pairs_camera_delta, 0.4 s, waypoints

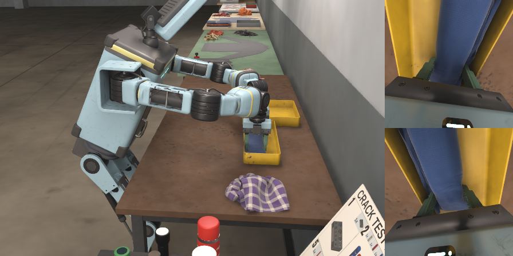R 260 81 1639, 1 93 37, 99 4 -12, 63. L 280 24 1783, 2 93 37, -99 -3 12, 63. Base. Camera 701, -1 -93 -37

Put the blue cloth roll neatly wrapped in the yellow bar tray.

R: position x=+0 y=-3 z=-1 rotation rx=+0.0 ry=-0.1 rz=-0.2 grip=+15 | L: position x=+1 y=-3 z=-1 rotation rx=-0.2 ry=-0.1 rz=+0.3 grip=+15 | base forward=+0 left=+0 turn_left=+0.0
